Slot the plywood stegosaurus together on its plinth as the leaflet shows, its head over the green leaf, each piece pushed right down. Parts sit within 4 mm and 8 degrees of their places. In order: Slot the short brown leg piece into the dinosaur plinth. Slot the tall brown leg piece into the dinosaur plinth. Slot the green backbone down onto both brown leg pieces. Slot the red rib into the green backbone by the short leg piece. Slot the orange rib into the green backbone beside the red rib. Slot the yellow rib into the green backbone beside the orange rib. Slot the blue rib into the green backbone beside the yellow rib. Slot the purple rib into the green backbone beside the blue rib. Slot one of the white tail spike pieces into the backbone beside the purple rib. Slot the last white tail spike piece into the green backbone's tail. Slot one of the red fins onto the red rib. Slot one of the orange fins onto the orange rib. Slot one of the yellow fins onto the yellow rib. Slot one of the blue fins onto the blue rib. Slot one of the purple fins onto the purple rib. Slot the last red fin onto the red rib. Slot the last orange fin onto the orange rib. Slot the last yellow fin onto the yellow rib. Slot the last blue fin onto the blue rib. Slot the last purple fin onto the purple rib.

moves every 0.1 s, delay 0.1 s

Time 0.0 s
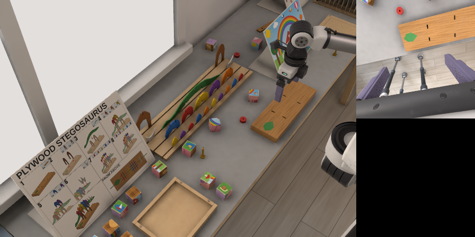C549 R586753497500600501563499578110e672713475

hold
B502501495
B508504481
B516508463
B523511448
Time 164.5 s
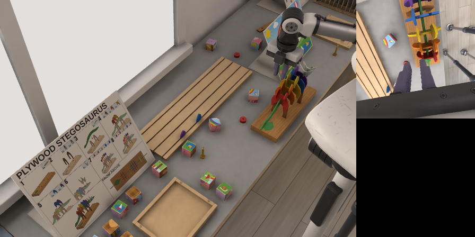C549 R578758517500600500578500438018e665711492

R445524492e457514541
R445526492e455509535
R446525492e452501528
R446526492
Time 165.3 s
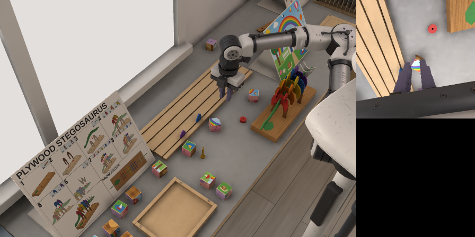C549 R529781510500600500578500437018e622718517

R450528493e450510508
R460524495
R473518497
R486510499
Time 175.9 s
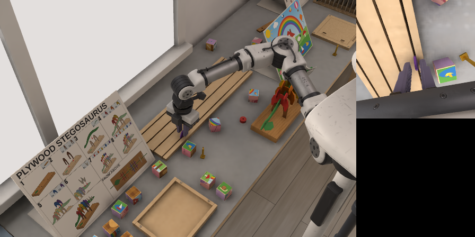C549 R498799489499600501578501437018e583730518

R500500500
hold
hold
hold
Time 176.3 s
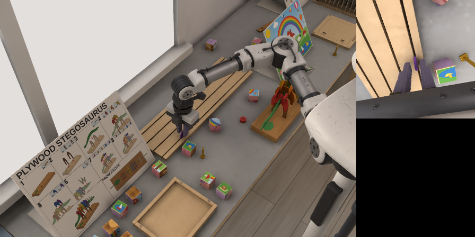C549 R498799489499600501578501438018e583730518

hold
hold
hold
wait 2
R500489500e500491498
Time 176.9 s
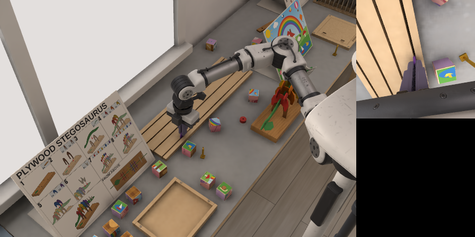C549 R498799489499600501578501438003e583730518

R503477501e505485498
R518466507e522481501
R534461514e538480503
R545462518e550481503
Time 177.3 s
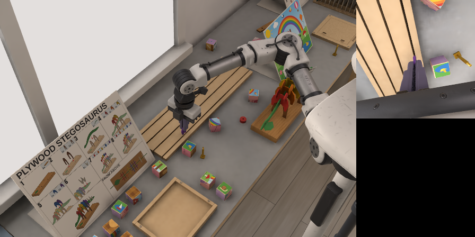C549 R503789491499600501578502438003e592723518

R549467519e555485501
R551471520e556488498
R553474521e557491494
R554475521e558494491
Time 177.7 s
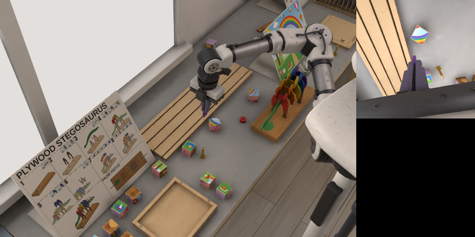C549 R524774499499600501578502438003e616717517

R554476521e557497488
R554477521e555499485
R554477521e553501482
R554477522e550502479
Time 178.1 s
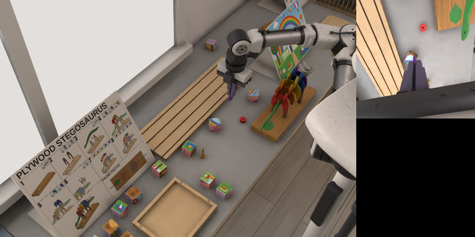C549 R547764508499600501578502438003e640717511

R555477522e547504477
R555478522e544506476
R555478522e540502473
R555478522e537490466
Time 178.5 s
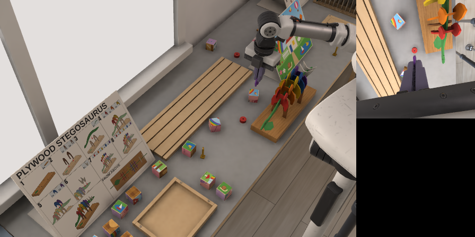C549 R571754517499600501578501438003e660718500

R555479522e533490466
R555485522e530495467
R556493523e527495466
R555507522e525504470
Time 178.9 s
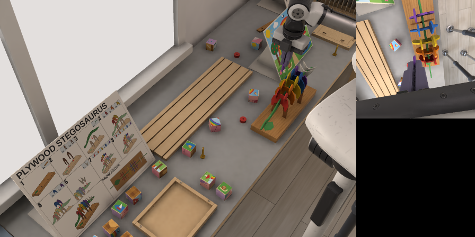C549 R594747526499600501578501438003e673715485

R550519519e522508474
R533528513e515504480
R515529506e509504489
R503520501
